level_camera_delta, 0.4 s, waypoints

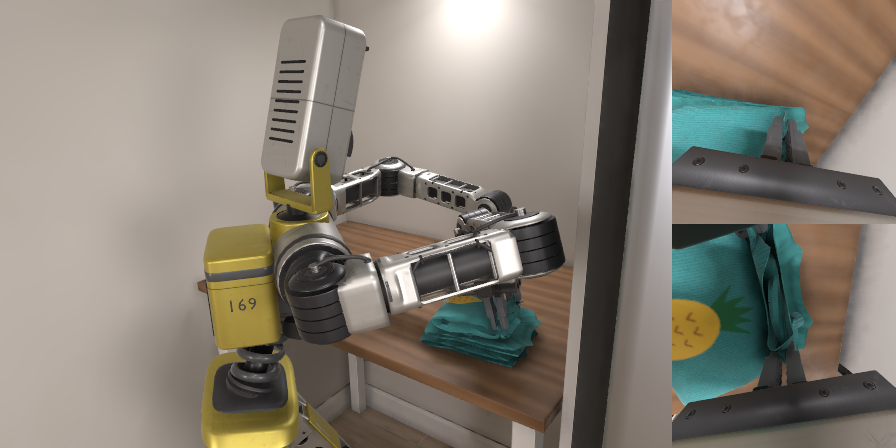R 297 549 978, 22 97 -10, 85 -24 -47, 8. L 362 549 1096, 21 97 -12, 85 -24 -47, 7. Base. Camera 1424, -2 31 95, 100 6 0

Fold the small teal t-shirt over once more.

R495506503503500507497 L495506502503500507501 B500500500
